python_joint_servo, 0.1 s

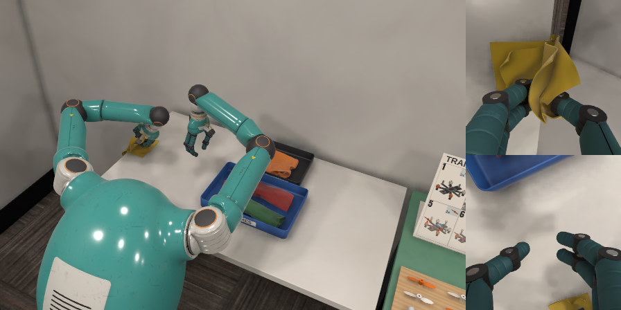R joints 129 37 -68 82 99 -102 -84, 517 23 114, -1 -1 -100, -93 36 0, 32, tips 0 -25 145, 12 24 147, -12 24 147. L joints 112 69 -73 113 -111 115 151, 536 298 44, 21 56 -80, -2 82 57, 0, tips 0 6 146, 12 -5 147, -12 -6 147. Torso joints 318. Base. Camera -632 -590 1163, 71 29 -64, 42 -91 5
right.servo_j([2.250, 0.637, -1.183, 1.429, 1.731, -1.778, -1.458])
right.gripper.move(0.032)
right.move_thumb(0.000, -0.025, 0.145)
right.move_index(0.012, 0.024, 0.147)
right.move_middle(-0.012, 0.024, 0.147)
left.servo_j([1.946, 1.210, -1.267, 1.969, -1.946, 2.000, 2.640])
left.gripper.move(0.000)
left.move_thumb(0.000, 0.006, 0.146)
left.move_index(0.012, -0.005, 0.147)
left.move_middle(-0.012, -0.006, 0.147)
torso.move(0.318)
base.move(0.000, 0.000, 0.000)

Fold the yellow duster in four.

right.servo_j([2.240, 0.636, -1.187, 1.431, 1.727, -1.770, -1.459])
right.gripper.move(0.031)
left.servo_j([1.948, 1.193, -1.301, 1.963, -1.958, 1.996, 2.655])
left.move_thumb(0.000, -0.022, 0.128)
left.move_index(0.012, 0.017, 0.135)
left.move_middle(-0.012, 0.016, 0.135)
torso.move(0.322)
